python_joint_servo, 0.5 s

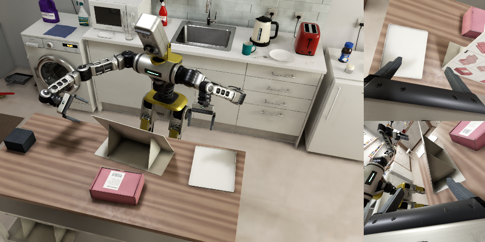R joints 89 32 -85 32 -29 110 -65, 531 -207 224, -33 85 -41, 86 10 -50, 110. L joints 143 105 -109 133 -98 100 39, 332 421 230, 49 12 -87, 24 -97 0, 110. Torso joints 434. Base. Camera 1534 887 1373, -68 -33 -65, -45 89 3
right.servo_j([1.549, 0.562, -1.482, 0.562, -0.513, 1.922, -1.126])
right.gripper.move(0.110)
left.servo_j([2.492, 1.839, -1.911, 2.317, -1.716, 1.739, 0.687])
left.gripper.move(0.110)
torso.move(0.434)
base.move(0.000, 0.000, 0.000)

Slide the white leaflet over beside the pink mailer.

finish()
